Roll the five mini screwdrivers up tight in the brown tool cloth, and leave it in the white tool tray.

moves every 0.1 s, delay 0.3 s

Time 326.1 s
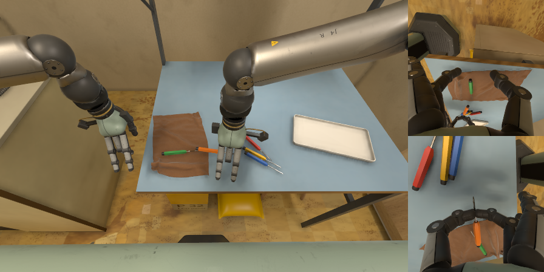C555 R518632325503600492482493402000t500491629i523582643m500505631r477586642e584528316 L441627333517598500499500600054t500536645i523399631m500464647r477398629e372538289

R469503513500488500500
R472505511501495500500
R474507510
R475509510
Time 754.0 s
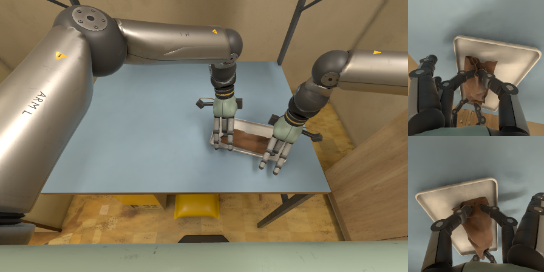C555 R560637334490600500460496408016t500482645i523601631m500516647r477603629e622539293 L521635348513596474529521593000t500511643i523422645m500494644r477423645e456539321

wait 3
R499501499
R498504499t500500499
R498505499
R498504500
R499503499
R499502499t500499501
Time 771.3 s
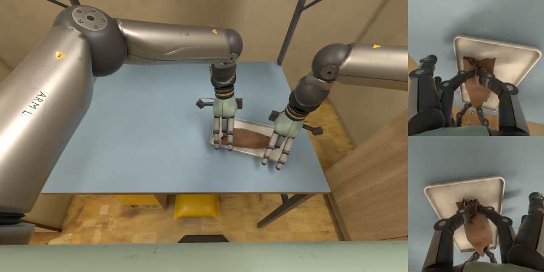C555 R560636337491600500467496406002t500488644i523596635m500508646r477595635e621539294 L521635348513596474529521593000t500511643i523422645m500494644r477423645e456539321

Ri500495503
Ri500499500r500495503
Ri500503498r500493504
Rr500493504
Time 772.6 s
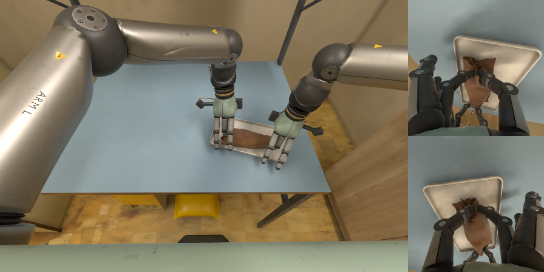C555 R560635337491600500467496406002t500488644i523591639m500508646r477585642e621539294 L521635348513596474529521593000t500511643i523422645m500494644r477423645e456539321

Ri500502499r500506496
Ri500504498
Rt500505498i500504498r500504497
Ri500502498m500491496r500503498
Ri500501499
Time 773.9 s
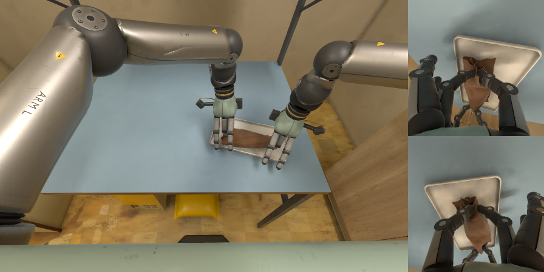C555 R560633337491600500467497406001t500488644i523593636m500508647r477593636e621538293 L521635348513596474529521593000t500511643i523422645m500494644r477423645e456539321

hold
hold
hold
hold
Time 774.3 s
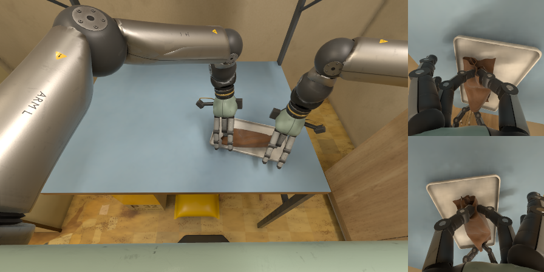C555 R560632337491600500467497406001t500488644i523593636m500508647r477593636e621538293 L521635348513596474529521593000t500511643i523422645m500494644r477423645e456539321

hold
hold
hold
hold
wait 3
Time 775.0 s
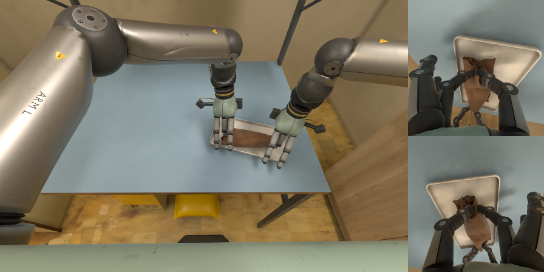C555 R560632337491600500467496406001t500488644i523593636m500508647r477593636e621538293 L521635348513596474529521593000t500511643i523422645m500494644r477423645e456539321

hold
hold
hold
hold
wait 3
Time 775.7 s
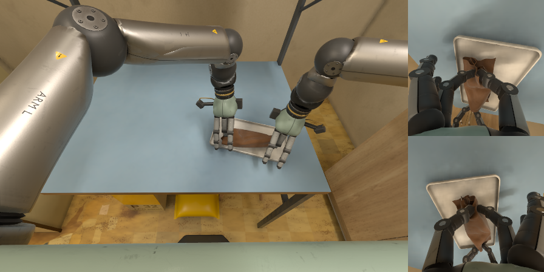C555 R560632337491600500467496406001t500488644i523593636m500508647r477593636e621538293 L521635348513596474529521593000t500511643i523422645m500494644r477423645e456539321

hold
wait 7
R500498499
R500497499
R500496499
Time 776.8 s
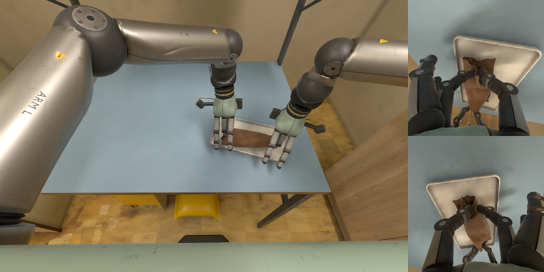C555 R560632337491600500467496406001t500488644i523593636m500508647r477593636e621538293 L521635348513596474529521593000t500511643i523422645m500494644r477423645e456539321

R499496499
R499496499
R499496499
R500496498
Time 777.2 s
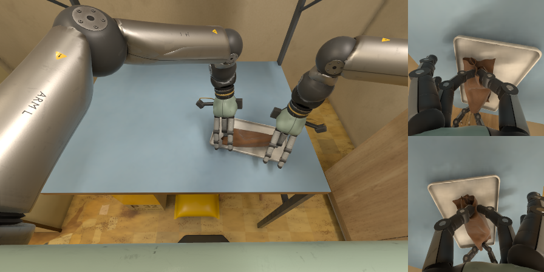C555 R560631337491600500467497406001t500488644i523593636m500508647r477593636e622537293 L521635348513596474529521593000t500511643i523422645m500494644r477423645e456539321

R500496498
hold
hold
hold
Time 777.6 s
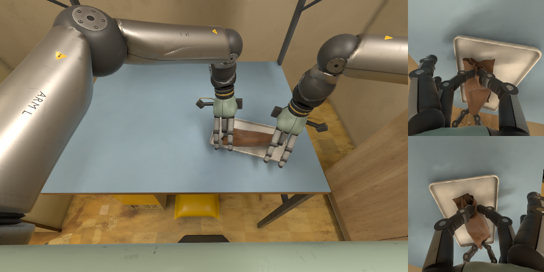C555 R561630336491600500467496406001t500488644i523593636m500508647r477593636e622537293 L521635348513596474529521593000t500511643i523422645m500494644r477423645e456539321

hold
hold
hold
hold
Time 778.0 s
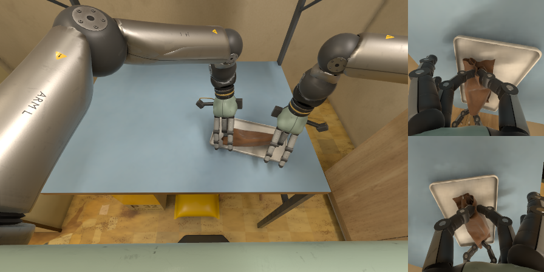C555 R561630336491600500467496406001t500488644i523593636m500508647r477593636e622537292 L521635348513596474529521593000t500511643i523422645m500494644r477423645e456539321

hold
hold
hold
hold
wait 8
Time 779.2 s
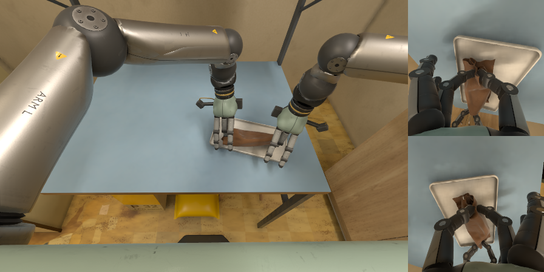C555 R561630336491600500467496406001t500488644i523593636m500508647r477593636e622537292 L521635348513596474529521593000t500511643i523422645m500494644r477423645e456539321

R499498499 L498498499
R499497499 L497496499
R499497498 L496495499
L496496499
R499497498 L497496499
L497496499
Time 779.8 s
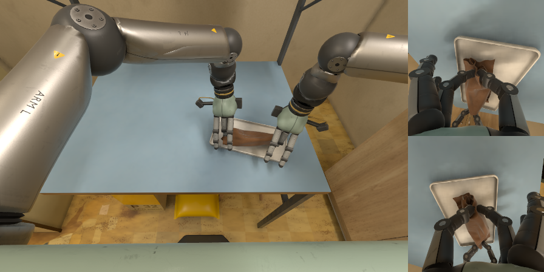C555 R561629336491600500467496406001t500488644i523593636m500508647r477593636e622537292 L520634348513596474529521593000t500511643i523422645m500494644r477423645e455539321

R499497499 L497496499
L496496499
R499497498 L496496499
L497496499
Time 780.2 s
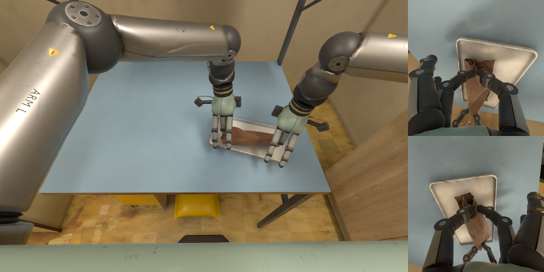C555 R560629336491600500467496406001t500488644i523593636m500508647r477593636e622536292 L519633348513596474529521593000t500511643i523422645m500494644r477423645e454538321

L498497499
L498498499
hold
hold
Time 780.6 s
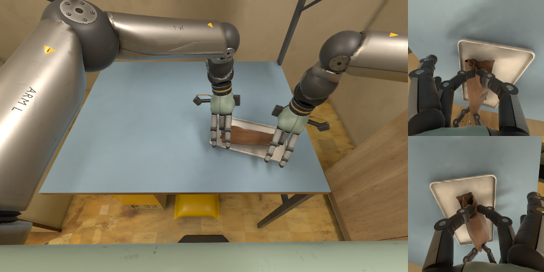C555 R560628336491600500467497406001t500488644i523593636m500508647r477593636e622536292 L518631349513596474529521593000t500511643i523422645m500494644r477423645e453537321

hold
R499497499 L499498499
R499496499 L498496499
R499496499 L498496499
R499496498 L498496499
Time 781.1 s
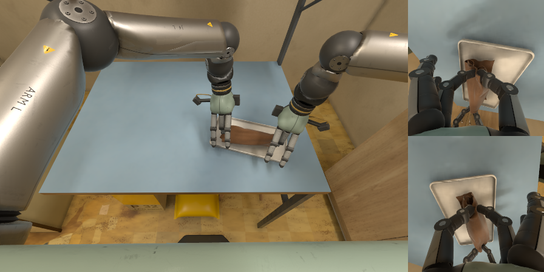C555 R560628336491600500467496406001t500488644i523593636m500508647r477593636e622536292 L518631349513596474529521593000t500511643i523422645m500494644r477423645e453537321

R499496498 L498496499
R499496499 L498495499
R499496499e498494501 L499495498
R499496498e497492501 L499496499
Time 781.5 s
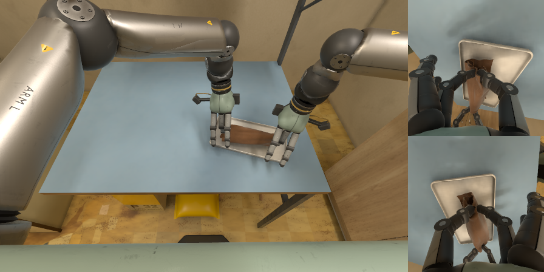C555 R560627336491600500467497406001t500488644i523593636m500508647r477593636e622536292 L518630349513596474529521593000t500511643i523422645m500494644r477422645e453536321

R499496498e497493501 L498496499
R499497499e497494501 L498496499
hold
hold
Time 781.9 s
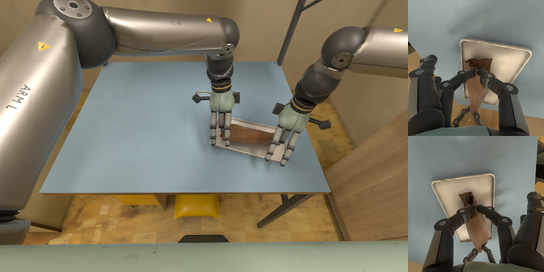C555 R560626336491600500467497406001t500488644i523593636m500508647r477593636e622534292 L518629349513596474529521593000t500511643i523422645m500494644r477422645e452535321

hold
hold
hold
hold
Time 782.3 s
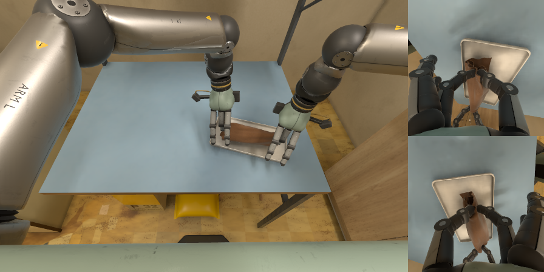C555 R560625336491600500467497406001t500488644i523593636m500508647r477593636e622532292 L518628349513596474529521593000t500511643i523422645m500494644r477422645e452535321

hold
R499501498 L498501498
R499503497 L498504497
R499504496 L498505497
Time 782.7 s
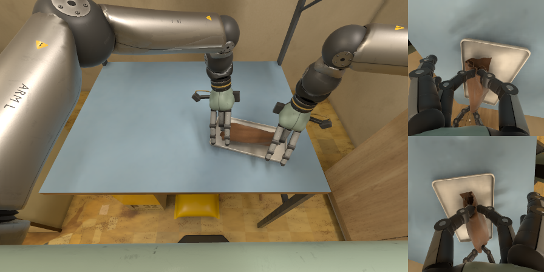C555 R560625336491600500467497406001t500488644i523593636m500508647r477593636e622532292 L518628349513596474529521593000t500511643i523422645m500494644r477422645e452535321

R499504496 L497505496
R499503495 L497504496
R498501495 L497502495
R498500494 L497501494
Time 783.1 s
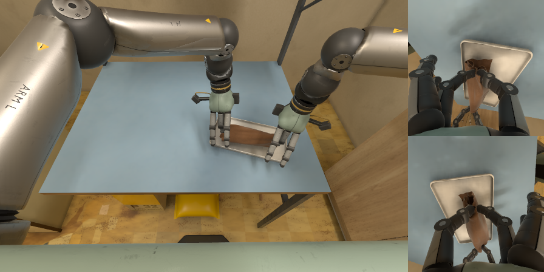C555 R560626335491600500467496406001t500488644i523593636m500508647r477593636e622532292 L517629348513596474529521593000t500511643i523422645m500494644r477422645e452536321

R497500494 L497500493
R497499493 L497500493
R497499493 L496500493
R498499493 L496500492
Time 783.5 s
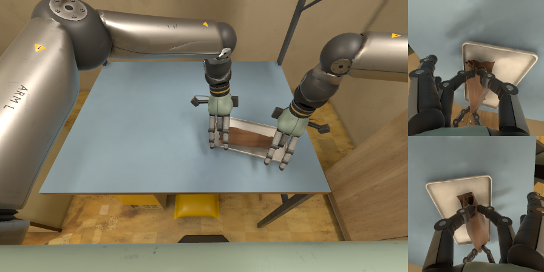C555 R560628333491600500467497406001t500488644i523593636m500508647r477593636e622533291 L517631347513596474529521593000t500511643i523422645m500494644r477422645e450536321

R498499493 L497500493
R498499493 L497500493
R498500493 L497500492
R497500493 L497500492
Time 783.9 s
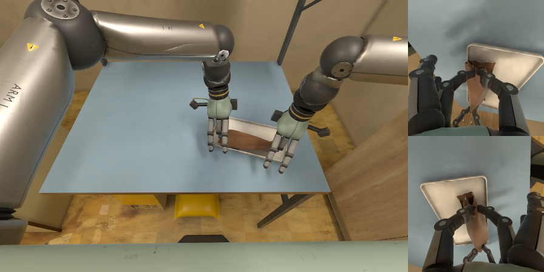C555 R559628331491600500467497406001t500488644i523593636m500508647r477593636e623533291 L516631344513596474529521593000t500511643i523422645m500494644r477422645e447536322

R497500493 L497500493
L497499495
L498499498
hold
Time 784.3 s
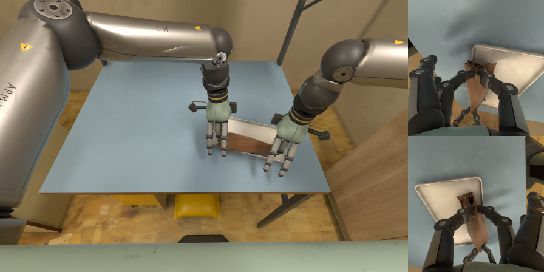C555 R558628328491600500467497406001t500488644i523593636m500508647r477593636e623534290 L515632341513596474529521593000t500511643i523422645m500494644r477422645e445537322

hold
hold
R500499501 L499500501
R500500503 L500500504
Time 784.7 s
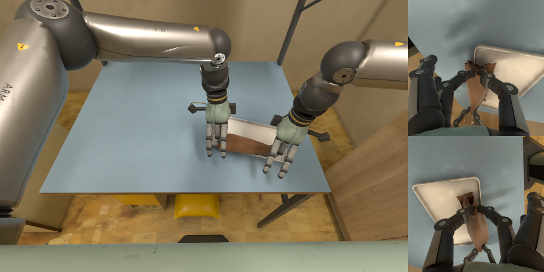C555 R558629327491600500467497406001t500488644i523593636m500508647r477593636e623534290 L515632340513596474529521593000t500511643i523422645m500494644r477422645e444537322

R501501504 L501501505
R501502504 L501501505
R501501503 L501500504
R501501503 L501500504
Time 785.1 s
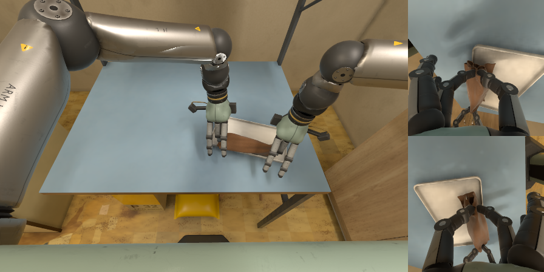C555 R558629329491600500467496406001t500488644i523593636m500508647r477593636e623534291 L515632342513596474529521593000t500511643i523422645m500494644r477422645e445537322

R501501504 L501501504
R501501505 L501501505
R500500504 L500500505
R500500504 L500500504
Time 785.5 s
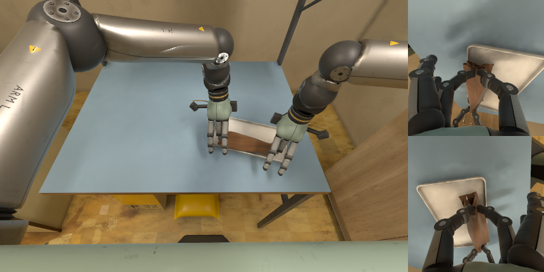C555 R559630330491600499467496406001t500488644i523593636m500508647r477593636e623535291 L516633344513596474529521593000t500511643i523422645m500494644r477422645e447537322

R500500502 L500500502
hold
hold
hold
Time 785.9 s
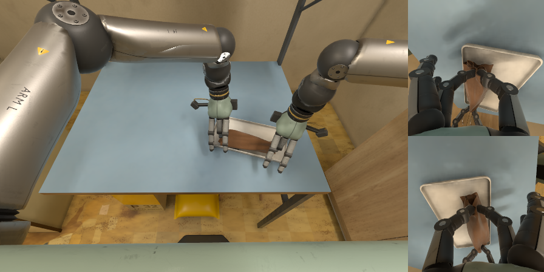C555 R559631333491600500467496406001t500488644i523593636m500508647r477593636e622535292 L517634346513596474529521593000t500511643i523422645m500494644r477422645e450538322

R500496500 L499497500
R500493500 L499495501
R500492501 L499494501
R500492501 L499494501
